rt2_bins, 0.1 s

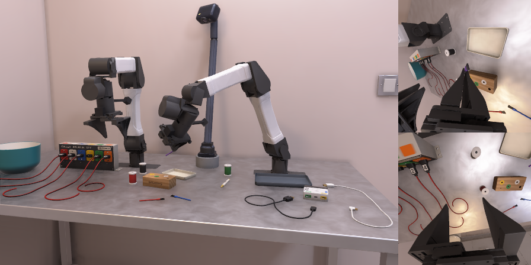R 273 -285 168, -8 3 -100, 2 100 3, 75. L 231 -75 118, -31 -57 -76, 44 63 -64, 3. Camera 1305 247 342, -97 -21 -15, -21 98 0

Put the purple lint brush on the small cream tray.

0 128 128 128 128 128 128 0 123 129 127 122 111 111 255
